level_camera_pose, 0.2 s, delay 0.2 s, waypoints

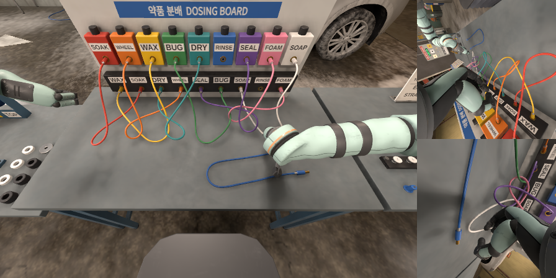R 248 426 307, 76 60 26, -50 27 82, 13, tips 13 17 91, 15 48 92, 5 37 63. L -348 252 316, -1 59 80, -95 -27 18, 0, tips 14 -31 91, 15 -47 91, 5 -37 62. Base. Head 0 45. Camera 1327, 0 81 58, 100 0 0
R562606327576560526450527582013t500500500i500500500m500500500 L413563329499559580405473518000t500500500i500500500m500500500 B500500500 E500500

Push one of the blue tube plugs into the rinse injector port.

R564611324577560523454527585004t502510499m500499499 L413563329499560580406473519000m500500499 B500499500 E499500
